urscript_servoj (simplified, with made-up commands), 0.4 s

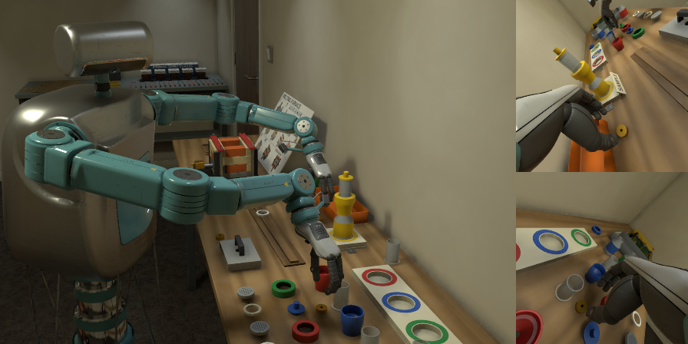R joints 88 10 -92 62 47 -91 105, 635 -134 80, 0 0 -100, 64 -77 0, 42, tips 15 18 124, 21 75 125, 4 75 125. L joints 82 59 -84 71 112 -53 -50, 573 369 81, 0 0 -100, -65 76 0, 42, tips 15 -18 125, 21 -76 126, 4 -75 126. Torso joints 292. Base. Camera 709 -1190 699, -20 93 -32, 98 20 -1
right: servoj([1.5324, 0.1727, -1.6050, 1.0781, 0.8177, -1.5932, 1.8269])
right: rq_move(143)
right: set_thumb([0.015, 0.018, 0.124])
right: set_index([0.021, 0.075, 0.125])
right: set_middle([0.004, 0.075, 0.125])
left: servoj([1.4347, 1.0349, -1.4643, 1.2368, 1.9624, -0.9265, -0.8669])
left: rq_move(143)
left: set_thumb([0.015, -0.018, 0.125])
left: set_index([0.021, -0.076, 0.126])
left: set_middle([0.004, -0.075, 0.126])
set_torso([0.292])
set_base([0.000, 0.000, 0.0000])

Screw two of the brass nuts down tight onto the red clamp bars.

right: servoj([1.4645, 0.1524, -1.6206, 1.0334, 0.7732, -1.5383, 1.8503])
left: servoj([1.3483, 0.9858, -1.4456, 1.1633, 1.9820, -0.8785, -0.9463])
left: rq_move(141)
